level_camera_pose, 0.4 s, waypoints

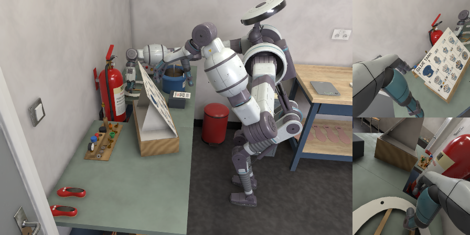R -283 958 1738, 0 100 -3, -9 -3 -100, 28, tips 24 24 133, 25 92 135, 9 54 93. L 8 542 1090, -1 100 0, 97 1 -24, 119, tips 21 14 152, 30 -130 154, 6 -130 154. Base. Camera 1006, 2 56 83, 100 -3 0
R429739685500600497491497400028t500500500i500500500m500500500 L502636523499600500597501476119t500500500i500500500m500500500 B500500500

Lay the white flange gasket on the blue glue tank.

R429749685499600497492497400029 L502635523
